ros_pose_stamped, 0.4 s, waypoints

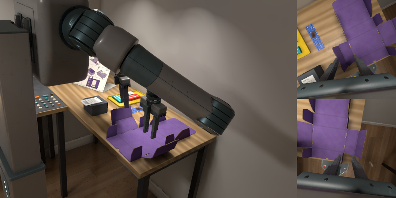R 389 -193 151, 2 4 -100, -1 -100 -4, 44. L 453 98 164, 12 -6 -99, -33 -94 2, 66. Base. Camera -283 -891 766, 62 67 -42, 76 -64 10
right_pose: {position: {x: 0.3893, y: -0.1927, z: 0.1512}, orientation: {x: -1.000, y: 0.007, z: -0.012, w: 0.018}}
right_gripper: {position: 0.0438}
left_pose: {position: {x: 0.4529, y: 0.0981, z: 0.1636}, orientation: {x: 0.984, y: -0.165, z: 0.065, w: 0.019}}
left_gripper: {position: 0.0656}
base: {forward: 0.0000, left: 0.0000, turn_left: 0.000}

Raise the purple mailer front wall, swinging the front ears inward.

right_pose: {position: {x: 0.3468, y: -0.1720, z: 0.1140}, orientation: {x: -0.978, y: 0.008, z: -0.208, w: 0.007}}
left_pose: {position: {x: 0.4509, y: 0.0864, z: 0.1577}, orientation: {x: 0.906, y: -0.395, z: 0.152, w: 0.020}}
left_gripper: {position: 0.0765}
base: {forward: -0.0007, left: -0.0006, turn_left: 0.000}
